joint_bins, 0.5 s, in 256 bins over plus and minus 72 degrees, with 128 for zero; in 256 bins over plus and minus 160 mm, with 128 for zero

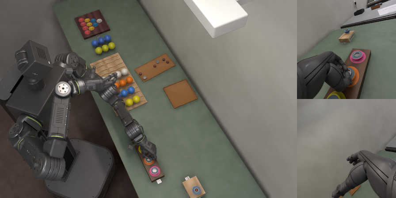R joints 118 29 -68 129 -117 63 -26, 345 111 585, 2 96 -28, 100 -3 -4, 81, tips 13 -10 103, 18 89 104, 3 90 105, -11 90 102, -24 88 86. L joints 30 12 -44 88 11 -65 57, 564 4 37, 2 -32 -95, -100 -9 1, 0, tips 15 -31 89, 16 -47 91, 5 -37 62, -8 -33 55, -18 -33 49. Torso joints 819. Base. Camera 844 -605 1729, -21 48 -85, 94 34 -3

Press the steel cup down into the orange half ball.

128 128 128 127 128 127 127 255 128 128 128 128 128 128 128 128 128 128 128 128 128 128 128 129 128 126 124 128 132 129 0 128 129 129 128 128 129 128 128 128 128 128 128 128 128 129 127 128 128 128
